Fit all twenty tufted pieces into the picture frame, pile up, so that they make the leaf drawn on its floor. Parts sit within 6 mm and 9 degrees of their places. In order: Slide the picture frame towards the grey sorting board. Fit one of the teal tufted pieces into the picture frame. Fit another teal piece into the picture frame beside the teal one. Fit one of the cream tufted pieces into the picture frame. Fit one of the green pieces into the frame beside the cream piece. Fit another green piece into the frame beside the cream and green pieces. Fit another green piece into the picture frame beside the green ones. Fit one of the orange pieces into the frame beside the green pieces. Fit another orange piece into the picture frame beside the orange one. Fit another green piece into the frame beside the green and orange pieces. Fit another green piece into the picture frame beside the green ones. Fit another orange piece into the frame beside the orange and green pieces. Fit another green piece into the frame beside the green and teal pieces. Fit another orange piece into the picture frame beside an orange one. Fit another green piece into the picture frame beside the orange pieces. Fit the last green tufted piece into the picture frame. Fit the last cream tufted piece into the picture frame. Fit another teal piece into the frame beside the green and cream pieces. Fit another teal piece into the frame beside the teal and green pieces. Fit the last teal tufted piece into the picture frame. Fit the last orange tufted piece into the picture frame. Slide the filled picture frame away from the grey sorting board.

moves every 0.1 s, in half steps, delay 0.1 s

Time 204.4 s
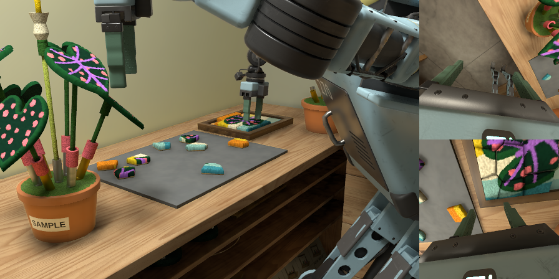C517 R537600638493599491562511578063e604502636 L467528417500600500497500600110e522505375

R450512404507494495500e434532524
R459514420507494495500e435536522
R468514437507494495500
R479512459505496496500
R488510475504498498500
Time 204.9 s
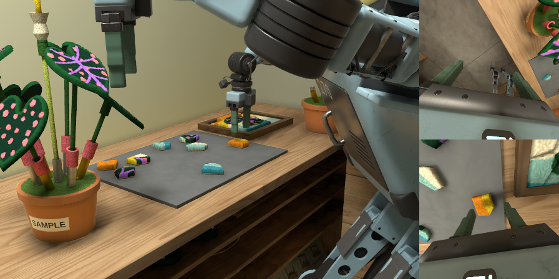C517 R525603614499600499557502582063e588510642 L467527417500600500497500600110e522505375

R495506487502498499500
hold
hold
hold
R504514498499502498500
R506530498501504497500
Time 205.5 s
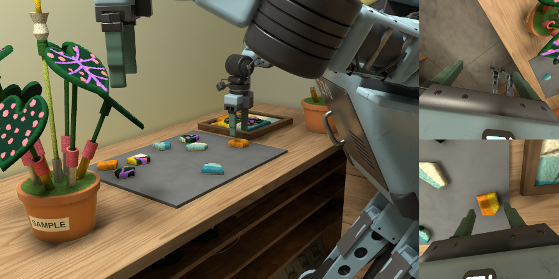C517 R523604612500600500556500583063e584512643 L467527417500600500497500600110e522505375

R504538498
R502536499
R502528499
R500518500
hold
